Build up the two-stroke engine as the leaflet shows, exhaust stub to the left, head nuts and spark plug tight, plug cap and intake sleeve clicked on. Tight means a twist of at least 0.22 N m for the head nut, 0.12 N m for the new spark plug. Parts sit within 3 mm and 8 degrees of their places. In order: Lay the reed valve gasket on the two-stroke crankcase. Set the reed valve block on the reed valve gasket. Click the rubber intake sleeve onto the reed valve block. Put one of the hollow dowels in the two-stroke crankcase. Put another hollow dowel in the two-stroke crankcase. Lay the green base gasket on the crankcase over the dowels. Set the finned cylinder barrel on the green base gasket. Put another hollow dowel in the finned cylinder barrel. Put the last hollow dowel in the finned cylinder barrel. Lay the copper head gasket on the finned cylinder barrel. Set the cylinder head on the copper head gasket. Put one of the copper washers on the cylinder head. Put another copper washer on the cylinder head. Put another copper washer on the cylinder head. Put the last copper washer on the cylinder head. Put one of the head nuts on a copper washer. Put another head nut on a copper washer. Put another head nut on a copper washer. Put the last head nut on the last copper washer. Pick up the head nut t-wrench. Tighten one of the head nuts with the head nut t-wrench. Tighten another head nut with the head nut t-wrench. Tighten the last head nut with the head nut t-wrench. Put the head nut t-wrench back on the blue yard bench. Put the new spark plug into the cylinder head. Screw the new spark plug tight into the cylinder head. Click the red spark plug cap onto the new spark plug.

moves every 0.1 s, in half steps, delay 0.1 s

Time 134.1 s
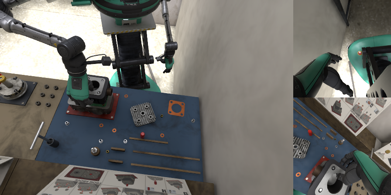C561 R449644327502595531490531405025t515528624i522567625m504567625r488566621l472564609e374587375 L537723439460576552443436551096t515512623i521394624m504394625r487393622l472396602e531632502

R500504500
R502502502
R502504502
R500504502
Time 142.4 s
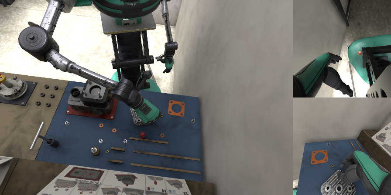C561 R520666319523592532575505434009t515530624i515564625m506544574r490540566l479539559e416608355 L537723439460576552443436551096t515512623i521394624m504394625r487393622l472396602e531632502

R523538497499488492500
R508532497499494494500
R500520498
hold
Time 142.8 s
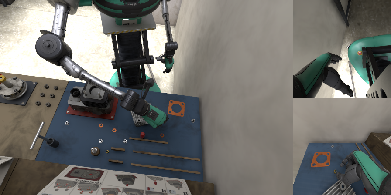C561 R524674318525591534580500440011t515529624i515565625m506544575r490540566l479539559e420613357 L537723439460576552443436551096t515512623i521394624m504394625r487393622l472396602e531632502

R500502500500500500500
hold
hold
hold
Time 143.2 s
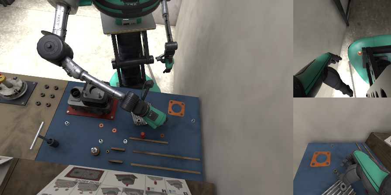C561 R524674319525591534580500440011t515529624i515565625m506544575r490540566l479539559e421613357 L537723439460576552443436551096t515512623i521394624m504394625r487393622l472396602e531632502

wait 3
R505506509
R510514517
R514524520
R510528513
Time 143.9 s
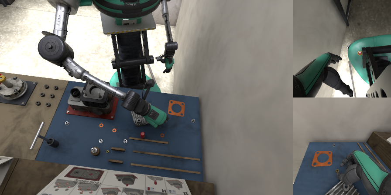C561 R526677321525591534580500440011t515529624i515565625m506544575r490540566l479539559e421615357 L537723439460576552443436551096t515512623i521394624m504394625r487393622l472396602e531632502

R505528509
R501522504
R500512500
hold
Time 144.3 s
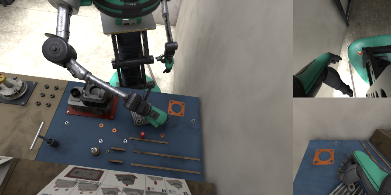C561 R527682322525591534580500440011t515529624i515565625m506544575r490540566l479539559e423617358 L537723439460576552443436551096t515512623i521394624m504394625r487393622l472396602e531632502

hold
Rt500504500i500498500
Rt500506500i500495500
hold
Rt500505500i501495500
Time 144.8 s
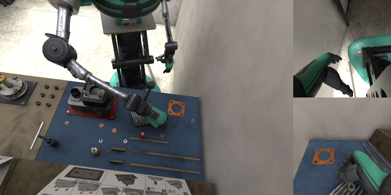C561 R527682322525591534580500440004t515534624i515561625m506544575r490540566l479539559e423617358 L537723439460576552443436551096t515512623i521394624m504394625r487393622l472396602e531632502

Rt500504500i501495500
Rt500504500i501495500
Rt500502499i500498499m500500499r500500499
Rm500500498r500500498l500500499
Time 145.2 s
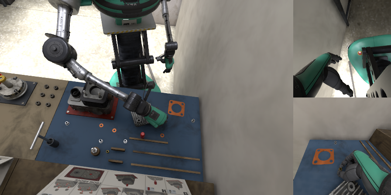C561 R527682322525591534580500440001t515535625i516559626m506544574r490540566l479539559e423617358 L537723439460576552443436551096t515512623i521394624m504394625r487393622l472396602e531632502

hold
Rm500500498r500500498l500500498
hold
hold
R500482500500498500500
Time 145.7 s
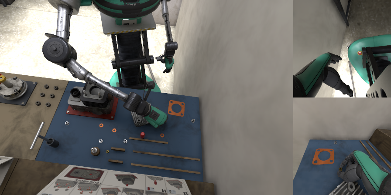C561 R527682322525591534580500440001t515535624i516559625m506544572r490540564l479539557e423617358 L537723439460576552443436551096t515512623i521394624m504394625r487393622l472396602e531632502

R496464501500496500500
R482448502500494500500e473472491
R463442503500490500500
R437438504500486500500
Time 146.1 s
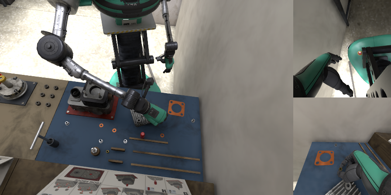C561 R523672323524591534582500443001t515535624i516559625m506544572r490540564l479539557e417612357 L537723439460576552443436551096t515512623i521394624m504394625r487393622l472396602e531632502

R414438507502482500500
R400436508502478500500
R396432509502478500500
R396430509502478500500e425464521
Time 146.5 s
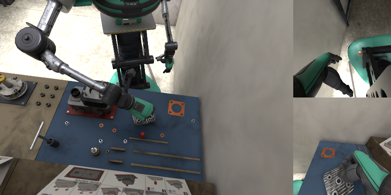C561 R503659324519591537589500455001t515535624i516559625m506544572r490540564l479539557e401607360 L537723439460576552443436551096t515512623i521394624m504394625r487393622l472396602e531632502

R396428509502476500500
R396428509502476500500
R396430509502478500500
R396432509502478500500
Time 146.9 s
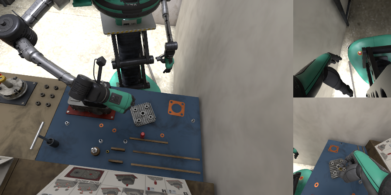C561 R481644326513591539595500470001t515535624i516559625m506544572r490540564l479539557e387600366 L537723439460576552443436551096t515512623i521394624m504394625r487393622l472396602e531632502

R400434508502478500500
R414442507502480500500
R429454505502484500500e476474517
R447476503502486500500
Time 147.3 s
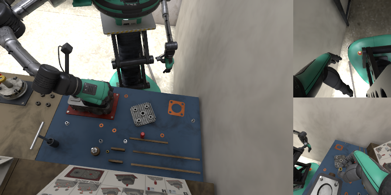C561 R462632328508591541598499483001t515535624i516559625m506544572r490540564l479539557e379595371 L537723439460576552443436551096t515512623i521394624m504394625r487393622l472396602e531632502

R463496503502490502500
R482516502502494502500
R492524499502496500500
R498518500
